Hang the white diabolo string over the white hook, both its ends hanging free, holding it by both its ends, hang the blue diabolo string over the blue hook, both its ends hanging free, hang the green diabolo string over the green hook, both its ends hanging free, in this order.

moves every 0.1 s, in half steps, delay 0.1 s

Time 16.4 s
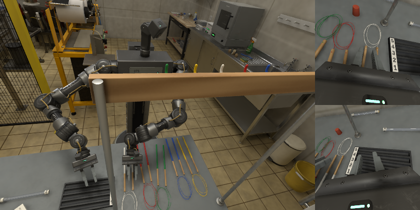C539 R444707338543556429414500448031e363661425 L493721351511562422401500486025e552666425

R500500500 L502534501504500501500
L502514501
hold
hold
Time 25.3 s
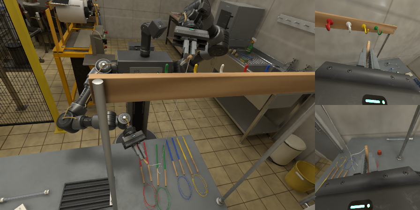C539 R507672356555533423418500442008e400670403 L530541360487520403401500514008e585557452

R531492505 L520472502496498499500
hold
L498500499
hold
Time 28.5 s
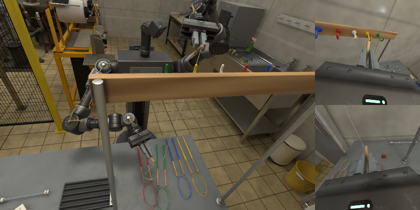C539 R513671357555529422418500442008e407674402 L534536360488517402401500512008e587556454

hold
hold
hold
hold
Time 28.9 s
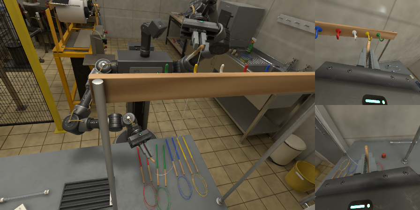C539 R513671357555529422418500442008e407674402 L534536360488517402401500512008e587556454

hold
hold
hold
hold
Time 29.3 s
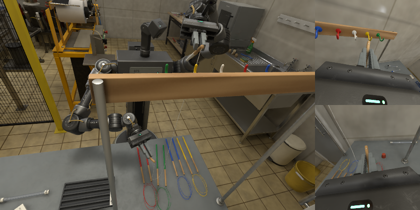C539 R513671357555529422418500442008e407674402 L534536360488517402401500512008e587556454

hold
hold
hold
hold
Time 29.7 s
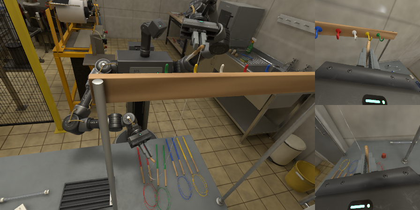C539 R513671357555529422418500442008e407674402 L534536360488517402401500512008e587556454

hold
hold
hold
hold
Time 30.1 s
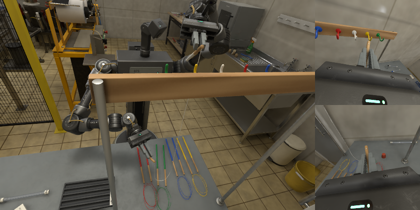C539 R513671357555529422418500442008e407674402 L534536360488517402401500512008e587556454

hold
hold
R501498498498498496500 L503490485500498500500
R505494496495494494500 L504480466
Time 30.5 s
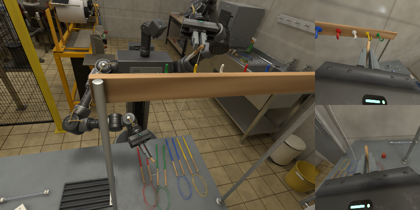C539 R513671357555529422418500442008e407674402 L534536360488517402401500512008e587556454

R509488491490490490500 L508470437502494501500
R509480487485488487500 L511468415502492501500
R510480485484486484500 L520472402500488500500
R510480485484486484500 L528482405498488499500
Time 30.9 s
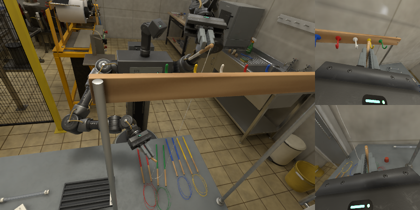C539 R514668355562520424422501437008e405674403 L536530348491519402400499509008e577555452

R512482486483488486500 L545490436497490500500
R515482489485488487500 L562494475497494500500
R517482490485488487500 L574498506496496499500
R520482489486488485500 L573508517494500501500e594506512
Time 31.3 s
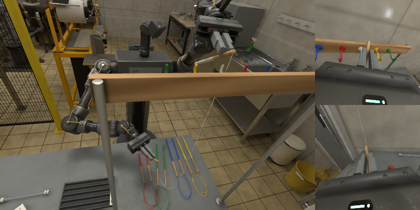C539 R516665352569506428428501431008e404676405 L544529337497518402400500503008e565556448

R516486487486488485500 L549536514493500500500
R513488485486488485500 L519566511492500501500
R511488484486490485500 L499592509488500499500
R513490485488492486500 L498606510487502501500
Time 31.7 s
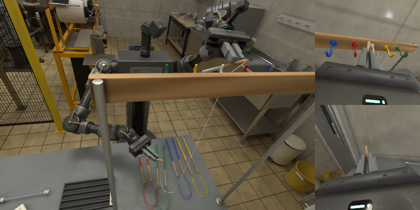C539 R520662350575493434434501425008e405678406 L553536340498512401400500502008e584559449

R515490486489492488500 L501612520486506500500
R515492489489492488500 L500614532484508501500
R512492489489494488500 L497614539484512501500
R511494488491494489500 L492614539483516503500
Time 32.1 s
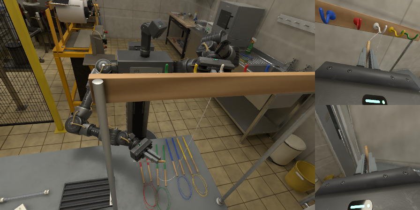C539 R522661347577482439438501422008e407679406 L553557344494502400400500506008e604572448

R509494487491496489500 L491616530482518502500e583596507
R512496486491496489500 L493618517480518501500e574604506
R512498486491496489500 L497620505479518502500
R512496486492496490500 L500620497478516504500
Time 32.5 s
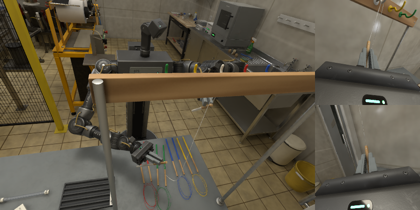C539 R524659345577472442440500420008e411681406 L551579349484490402401500516008e619590449

R512498486492496490500 L501620491477516506500
R512498486492496490500 L504618488477516506500
R512498486492496490500 L505618486475516507500
R512498486491498491500 L509616484473514508500e489630480
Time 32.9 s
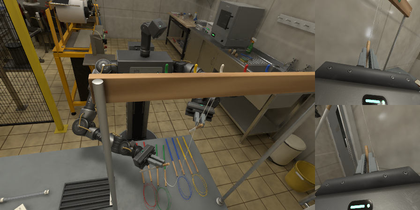C539 R527659342576464446442500418008e416683406 L551602348474477406404499527008e627615447

R512498486492498490500 L507618483473514508500
R511500484492498490500 L507616480473512508500
R514500483494496488500 L506616477475512507500
R516502484492496490500 L506618477475512507500
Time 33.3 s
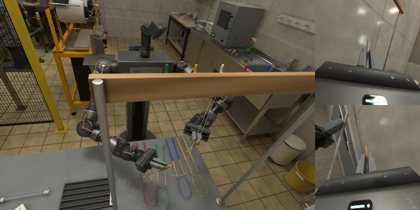C539 R529659339575457450444499417008e422685406 L553624345468461414407498536008e624638444

R517502483494496488500 L503614478478512507500e441600483
R518502481492498487500 L502608477480510508500e431592481
R519504479492498487500 L498594474483510507500
R519506479492498487500 L497588473485508507500
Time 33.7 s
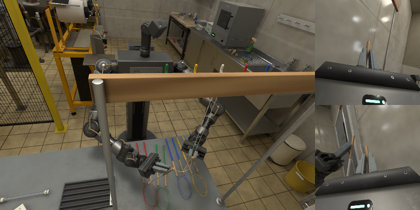C539 R532659336572449454446500416008e431685407 L554645341464448423410499543008e614657441

R519504477492498487500 L497572473488506506500
R518504481494498488500 L497558476492504504500
R514504488496500492500 L498538482495502504500
R507502493 L498522489
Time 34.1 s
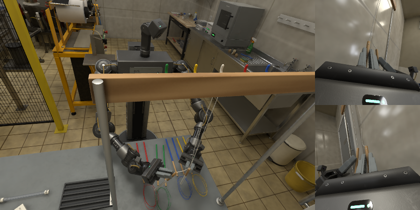C539 R536661332569441458447500415008e444685408 L553658336462441429412500547008e598672438

R502500497500500497500 L498510496
hold
hold
hold
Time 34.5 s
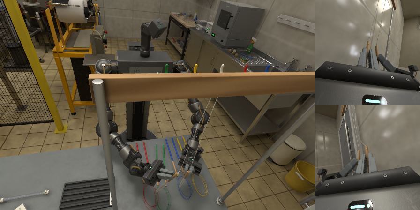C539 R537661331568439458447500415008e448685408 L553660335463440429412499547008e593675438

hold
hold
L500498500
L501496498
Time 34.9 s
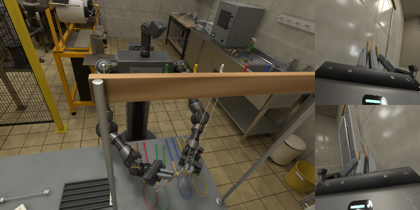C539 R537661331568440458447500415008e448685408 L553660335463440429412499547008e593675438

L501498498498500499500
L500498500
hold
hold
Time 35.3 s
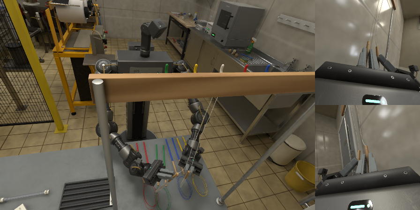C539 R537661331568440458447500415008e448685408 L553660335462440429412500547008e593675437

hold
hold
hold
hold
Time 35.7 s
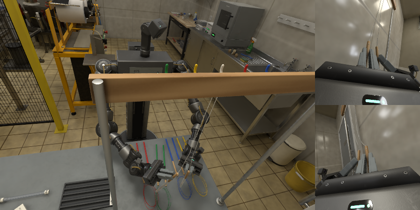C539 R537661331568440458447500415008e448685408 L553660335462440429412500547008e593675437

hold
hold
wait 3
R500500500500500500522 L500500500500500500522
hold
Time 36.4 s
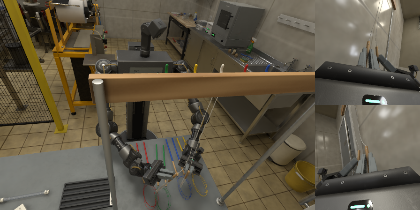C539 R537661331568440458447500415008e448685408 L553660335462440429412500547008e593675437

hold
hold
hold
hold
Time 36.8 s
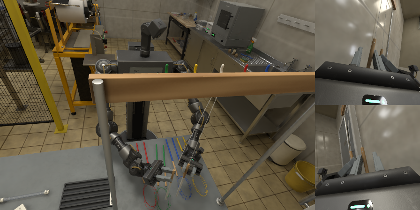C539 R537661331568440458447500415030e448685408 L553660335462440429412500547030e593675437

R498500503 L500500503
R486500510502500504500 L506500516504498498500
R468500521504502508500 L513502534508498496500
R443502540509504516500 L528504561516496491500
